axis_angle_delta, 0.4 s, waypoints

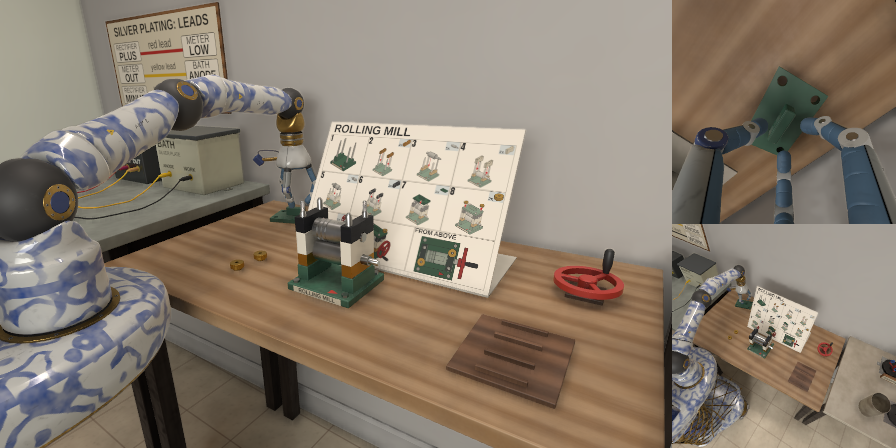R 701 77 54, 1 0 -100, 96 27 1, 43, tips 0 -29 147, 26 15 147, -26 15 147. Base. Camera -169 -658 383, 77 54 -33, 56 -83 -4

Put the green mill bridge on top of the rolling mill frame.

position: -0.1 0.2 -2.4; gripper: 1.2; thumb: 0.0 1.5 -0.1; index: -1.3 -0.8 -0.1; middle: 1.2 -0.8 -0.1
